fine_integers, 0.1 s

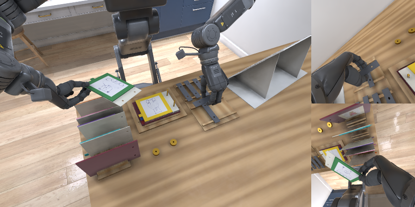R 467 -269 189, -62 70 -34, 22 -26 -94, 0, tips 16 40 124, 25 54 126, 7 54 124, -10 43 56, -22 42 51. L 546 139 76, 2 1 -100, -99 -13 -2, 20, tips 15 -30 124, 23 -65 125, 7 -64 125, -10 -40 61, -20 -37 57. Base. Camera 870 -165 556, -59 18 -79, 30 96 0
46733,-26894,18891,-18286,-6869,4854,0,1577,4000,12413,2470,5424,12591,722,5356,12449,-1023,4285,5615,-2192,4178,5078,54595,13881,7610,-23444,20621,-172,1961,1548,-2986,12399,2329,-6490,12504,673,-6403,12544,-969,-3983,6116,-1965,-3650,5680,0,0,0

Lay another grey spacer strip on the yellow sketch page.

46752,-26905,18947,-18304,-6875,4840,0,1798,6467,11342,2160,4295,12151,547,4254,11849,-1058,4232,5596,-2124,4095,5148,53349,12523,7576,-20545,23523,-185,511,1627,-4025,12120,2272,-6102,12407,639,-5819,12341,-996,-4015,6143,-1897,-3651,5723,17,12,5
